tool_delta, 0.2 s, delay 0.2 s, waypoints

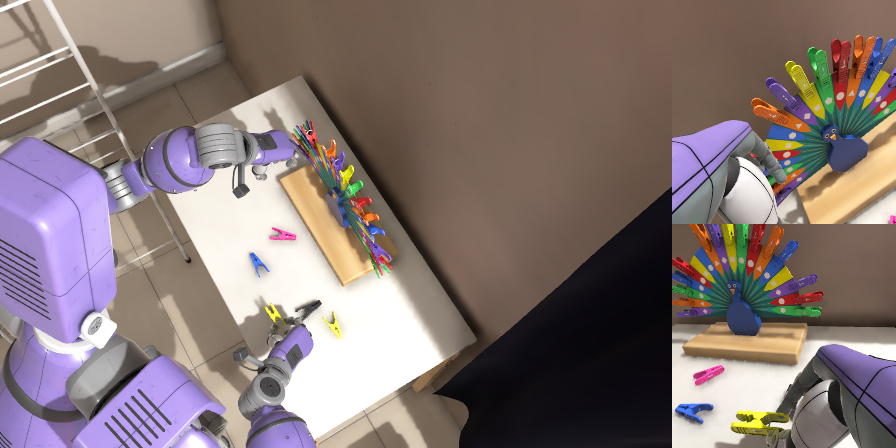R -79 1395 336, -31 78 55, 87 0 49, 4, tips 16 33 124, 17 60 125, 7 44 70, -10 40 62. L -90 1226 620, -4 100 8, -87 0 -50, 28, tips 15 -17 124, 15 -76 125, 7 -44 74, -10 -40 66. Base. Camera 1462, 2 93 38, 100 -3 0

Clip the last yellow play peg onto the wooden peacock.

R531572436500481499496t502512496i501487496m500500496r500501495 L603531541499527501501t500500500i500500500m500500500r500500500 B500500500
